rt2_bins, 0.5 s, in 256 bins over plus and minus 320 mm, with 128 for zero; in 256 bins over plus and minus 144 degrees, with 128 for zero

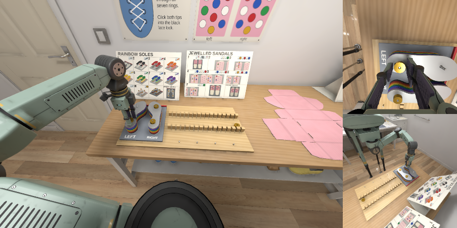R 598 220 95, 0 0 -100, 100 4 0, 34. Base. Head 3 45. Camera 237 4 496, 71 4 -71, 5 -100 0

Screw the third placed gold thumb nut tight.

0 128 128 128 128 128 170 255 128 128 128 128 128
